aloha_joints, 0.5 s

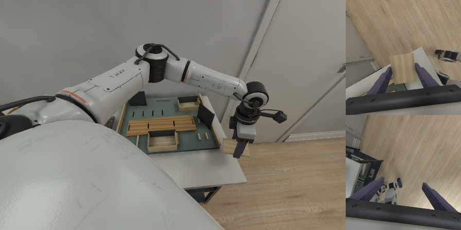R joints 121 80 -90 117 -71 114 -114, 330 -381 1120, 0 0 -100, -42 -91 0, 128. L joints 91 22 -103 85 -88 69 0, 516 52 895, 7 -13 -99, -89 -46 0, 75. Torso joints 390. Base. Head 43 45. Camera 130 55 1361, 52 48 -71, 68 -73 0
[1.589, 0.380, -1.799, 1.479, -1.535, 1.199, -0.005, 0.58, 2.106, 1.400, -1.573, 2.039, -1.232, 1.991, -1.993, 1.00, 0.390, 0.000, 0.000, 0.000, 0.751, 0.784]

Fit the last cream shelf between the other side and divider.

[1.691, 0.673, -1.804, 1.806, -1.526, 1.300, 0.081, 0.51, 2.106, 1.401, -1.572, 2.039, -1.232, 1.991, -1.993, 1.00, 0.390, 0.000, 0.000, 0.000, 0.749, 0.784]
